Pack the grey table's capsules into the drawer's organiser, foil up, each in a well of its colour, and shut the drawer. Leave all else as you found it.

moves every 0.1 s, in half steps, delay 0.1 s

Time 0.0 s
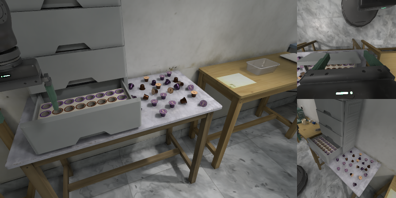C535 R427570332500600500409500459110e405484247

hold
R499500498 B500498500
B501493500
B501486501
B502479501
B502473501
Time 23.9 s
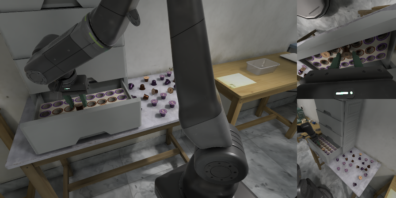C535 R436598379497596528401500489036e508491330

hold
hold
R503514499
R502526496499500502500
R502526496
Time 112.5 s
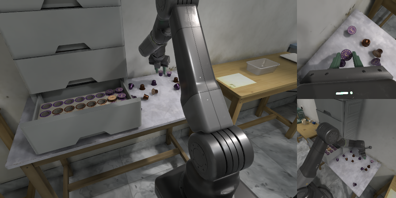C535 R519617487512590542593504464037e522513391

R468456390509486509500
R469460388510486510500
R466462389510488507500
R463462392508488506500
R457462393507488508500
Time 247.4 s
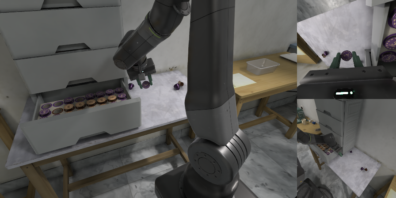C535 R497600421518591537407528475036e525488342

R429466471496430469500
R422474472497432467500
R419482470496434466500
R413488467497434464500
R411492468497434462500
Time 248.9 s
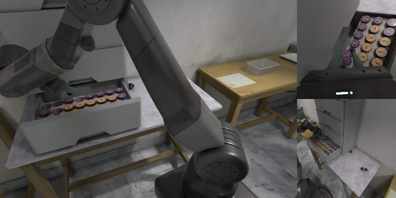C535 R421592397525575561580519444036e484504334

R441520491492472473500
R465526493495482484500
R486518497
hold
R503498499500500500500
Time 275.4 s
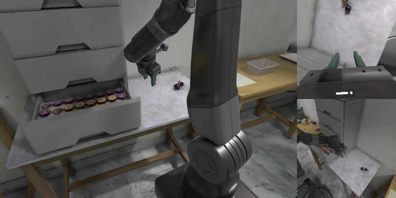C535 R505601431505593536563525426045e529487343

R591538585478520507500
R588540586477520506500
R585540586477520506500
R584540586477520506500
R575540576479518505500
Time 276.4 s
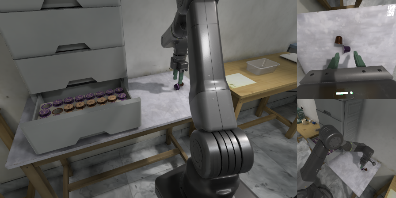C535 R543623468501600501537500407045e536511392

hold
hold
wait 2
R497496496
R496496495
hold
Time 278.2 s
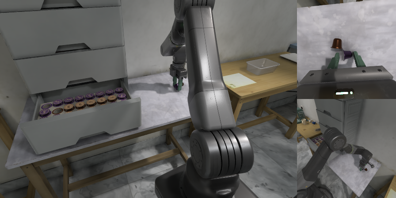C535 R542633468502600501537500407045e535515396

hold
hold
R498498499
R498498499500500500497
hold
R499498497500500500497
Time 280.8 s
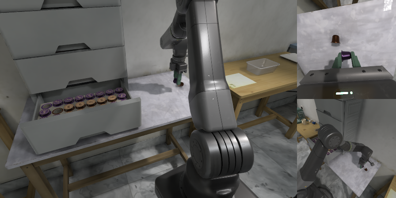C535 R539620462501600501524500403027e535507387

R460492417500548500500
R470518437500536500500
R485536465500522500500
R494544486
R500544496
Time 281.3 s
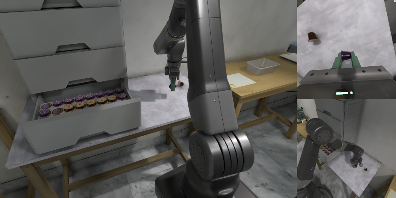C535 R533624448502600501496501400027e532502379

R501538498
R501528498
R500518500
R500508500500500500518
R499502497
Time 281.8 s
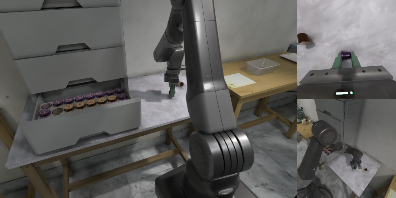C535 R533633448502600500496500400027e531506385

R499500497
hold
hold
hold
hold
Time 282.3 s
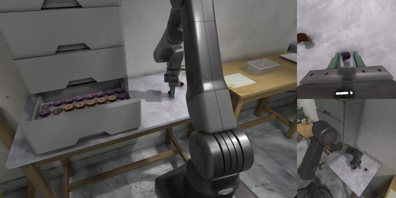C535 R533633448502600500496500400045e530506385

hold
R501476498498502499500
R501454498496506498500
R500444500492522498500
R499448502483540498500
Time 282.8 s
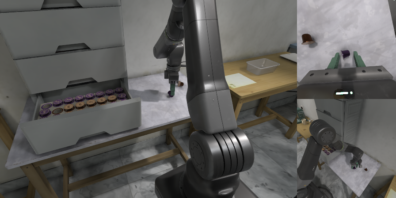C535 R533627448502600498492498400045e531504383

R498462504476554494500
R498476504473562490500
R499484502474564486500
R499488502473562483500
R498492504473562479500
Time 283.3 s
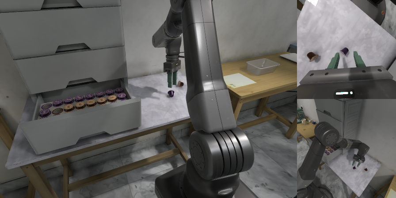C535 R533618449504597474441481421045e531508387

R498496504473562474500
R497498501472560472500
R499498502473556470500
R499502502478550470500
R499506502481542472500
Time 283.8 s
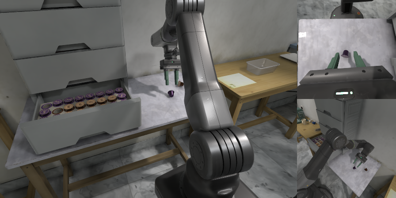C535 R532618451505585448405488470045e529520400

R499514502484532478500
R498522499490520485500
R499518497495510493500
hold
hold
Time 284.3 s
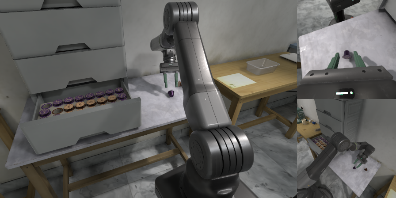C535 R532622451505578438400500492045e528529407

hold
R500518500502504501500
R499536502504508502500
R500538500
R499530497
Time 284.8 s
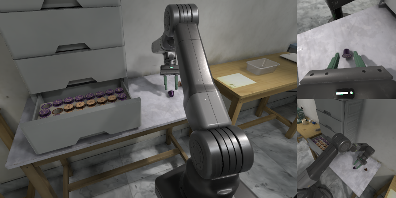C535 R532628451503579439400500495045e529531409

R499522497500500500500
R498514499
hold
hold
R499498497500500500490
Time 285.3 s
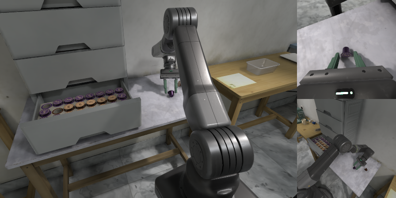C535 R532632451503579439400500496045e529533410

R499500497
hold
hold
hold
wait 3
R498476495502500501500
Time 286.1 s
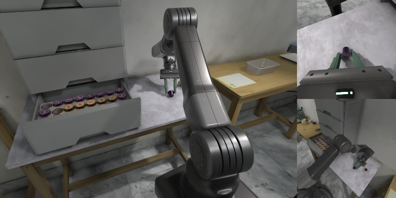C535 R532632451503579439400500496037e529533410

R492450489504498505500
R478430477512494511500
R463424462517490518500
R450420446525486525500
R436422434531484530500
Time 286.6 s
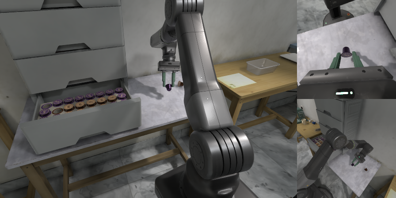C535 R526617445497585447401490489037e529520400

R425426428536482531500
R421432428539480530500
R415440430538480527500
R409448433535480523500
R401460440534482518500
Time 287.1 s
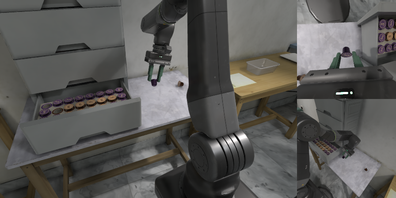C535 R504599426480595477411472465037e530495366

R394468443533484515500
R391474446530486512500
R389480450528486511500
R387486453527488510500
R383488456525490509500
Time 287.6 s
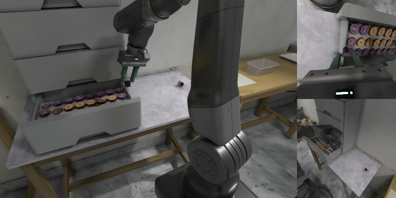C535 R472591410469595503421476443037e529487340

R382492457525490509500
R384496458525490509500
R383498460523492508500
R380500461523492508500
R378502464521492507500
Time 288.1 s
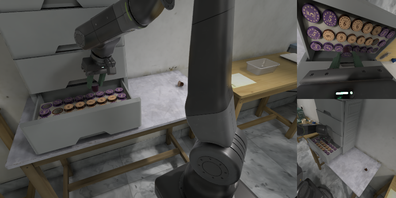C535 R443590400462591520427485433037e523487335

R379502467521492507500
R378504469521490507500
R381508473522490505500
R391512478518490505500
R406516484516492504500
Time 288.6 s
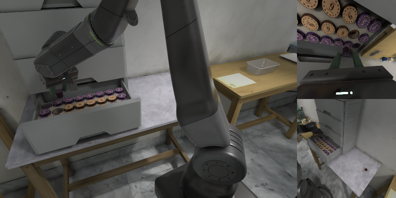C535 R410591391456583534435496425037e506492334

R434524492512494504500
R459528496508496502500
R482518500
hold
hold
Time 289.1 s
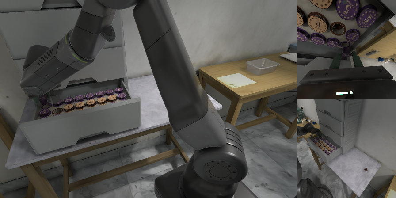C535 R397597389453580538438500422037e493498335

hold
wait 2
R505498503
hold
R504498502
hold
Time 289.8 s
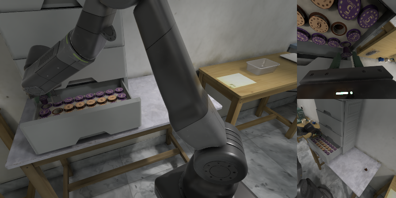C535 R397597389453580538438500422037e493498335

hold
R502512501
R501522503499500502500
R501520503
R504510502500500500505
R503504499
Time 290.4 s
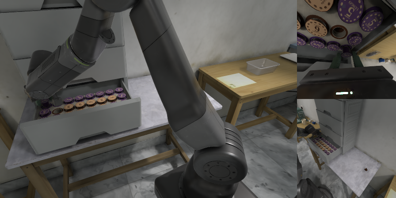C535 R397601390453580537438500422037e491500336

R503502499
hold
hold
hold
R512476502
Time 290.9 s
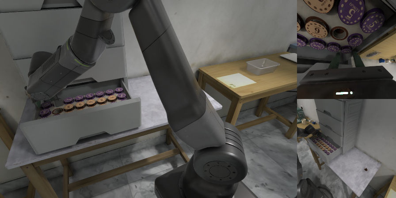C535 R397601390453580538438500422042e491500336

R527456505501500498500
R554452513503500495500
R582464521506500489503
R605476529505500487500
R619486532506500485500
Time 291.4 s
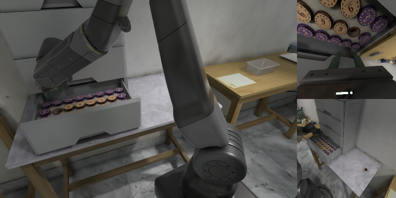C535 R414592394458582540438507422042e505493334

R624492535506502485500
R623496536506502485500
R623498541504500484500
R622498543503500481500
R621502544503500481500
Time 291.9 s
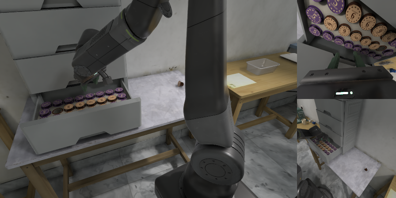C535 R447591405470585544440519422045e522487333

R620504546504498480500
R619506550503496477500
R617510553501494473500
R617516558500492470500
R612518562498492470500
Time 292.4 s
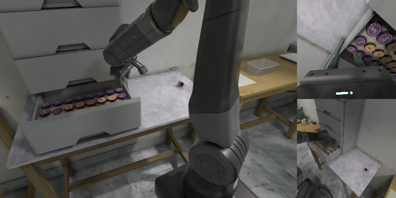C535 R476593417485589544448531420045e530486334

R610522566497490467500
R605526570497488464500
R604528574493486462500
R600530576490484459500
R598534580487484457500
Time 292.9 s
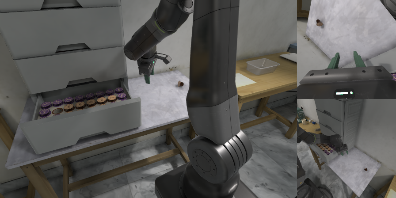C535 R508601438512592538473540413045e527489349

R594536582485484456500
R591536585482482454500
R588538586478482452500
R586540589472482451500
R582540589470484450500
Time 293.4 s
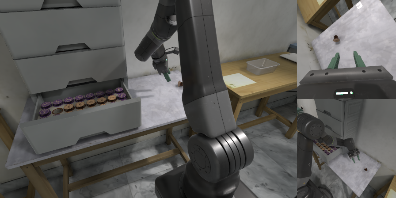C535 R530610458542587526500529404045e523499371

R570540581470486454500
R558538570473490461500
R542536552482492470500
R526534532488494480500
R511520513494498490500
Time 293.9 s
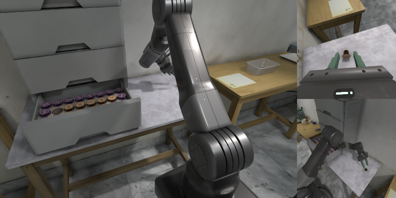C535 R546620476568573512516502401045e519520397

R503506504
hold
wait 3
R499498497
R497498496
hold
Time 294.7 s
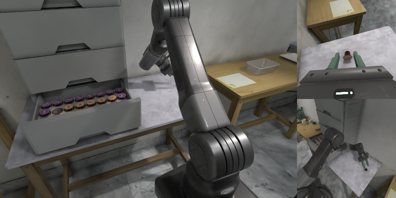C535 R547622477570571511516500401045e519524400

hold
hold
R502518496500498500500
R503536495
R502538496503498499500
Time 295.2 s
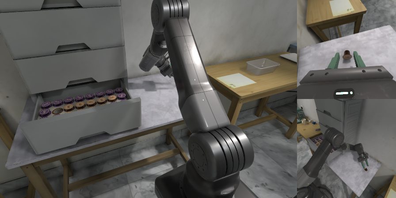C535 R547625477570571512517499401045e518524401

R501530498
R501522498500500500500
R501514498
hold
hold
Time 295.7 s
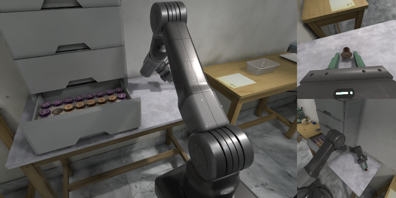C535 R547632477570571512517500402045e518528404

R501498498500500500490
hold
hold
R499500497
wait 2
R498476492501500503500
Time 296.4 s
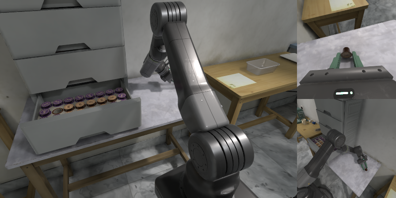C535 R547632477570570512517500402036e518528404

R491452484499498506500
R480436465500496513500
R469436440498496521500
R455438419497494530500
R444446405495492534500
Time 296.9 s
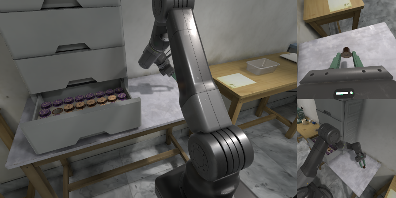C535 R540617464557581514521502402036e520511388

R439452397495490534500
R435454397495490534500
R431456400495492534500
R427458404495492534500
R420460407495492531500
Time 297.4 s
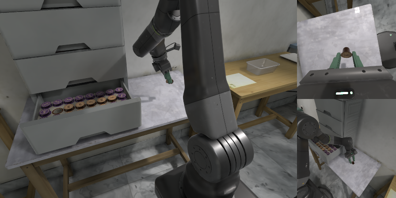C535 R525606440531594515528506404036e524495365

R414462411494492528500
R407464416493494526500
R402466420491494525500
R398470427490494524500
R394474432490496522500
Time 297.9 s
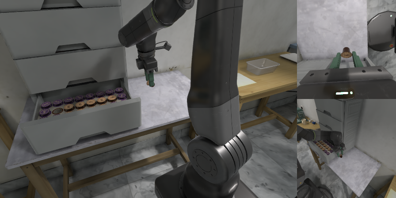C535 R500596417506599511533508406036e529487343

R388478438491496520500
R386482441490496519500
R384486445488496518500
R382490448488498518500
R379494451489498517500
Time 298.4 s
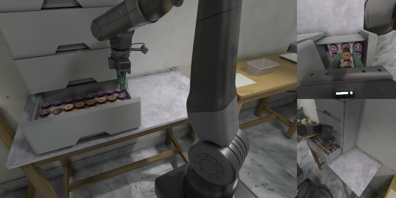C535 R470591401489599502535506406036e527486337

R379496456489498517500
R378500457489498517500
R378502457491498518500
R378504457491498518500
R379506458491498518500
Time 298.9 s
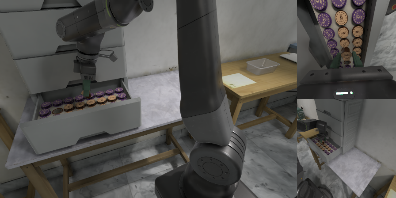C535 R434591388473596492536502407036e512491340

R391512462491498518500
R408518469492498514500
R434526479494500511500
R460530485496500507500
R483518493
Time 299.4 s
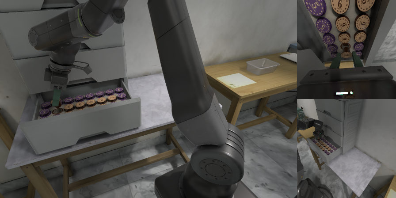C535 R412597380463592486537500407036e500496342

R496504498499500502500
hold
hold
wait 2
R504498500
R506498501
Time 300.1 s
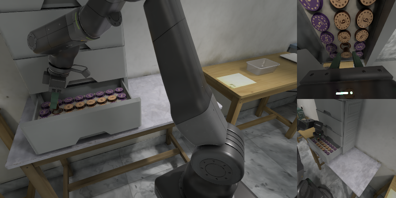C535 R411598380462591485537500407036e499497342

hold
hold
hold
R499512502
R498524504499500502500
R501526503
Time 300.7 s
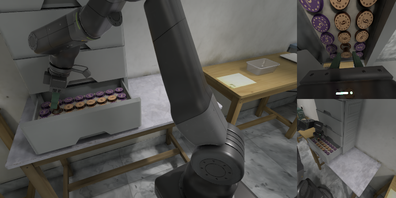C535 R412599380462591485537500407036e499497342

R506518501
R507512499
R504508500500500500509
R503504499
hold
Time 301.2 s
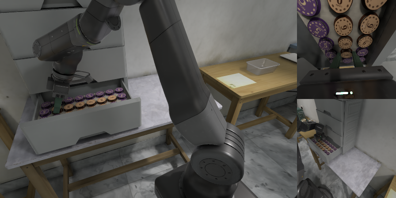C535 R412604381462591485537500407036e497498344

hold
hold
hold
hold
hold
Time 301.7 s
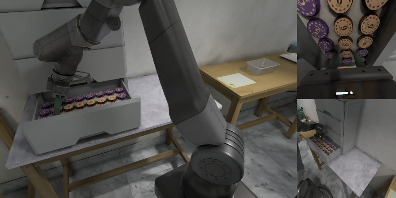C535 R412604381462591485537500407045e497498344

R504474497502498501500
R510450494509494500500
R525440484523482499500
R539446473536468497500
R548456465546458495500
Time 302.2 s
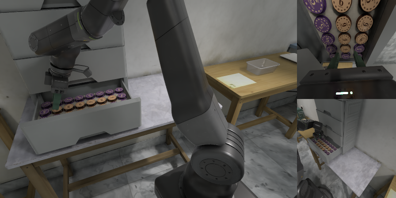C535 R414596379463592490543507410045e502495340

R555470461552452492500
R558480459555448486500
R558486459554446484500
R560494460553446481500
R561502462552448478500
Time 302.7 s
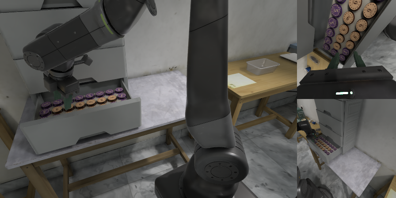C535 R428589369470593520579536450045e519487326

R556512467552450475500
R553522474551450473500
R549536481551450468500
R543546487549452467500
R533548493541462474500
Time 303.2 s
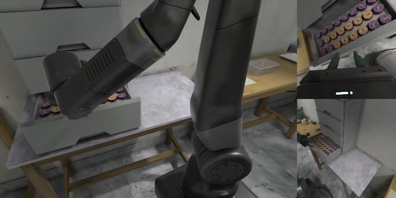C535 R444593360475582551597523510045e526485321

R525544500531472480500
R513540509518482487500
R503532515508492493500
R501516512504498497500
hold
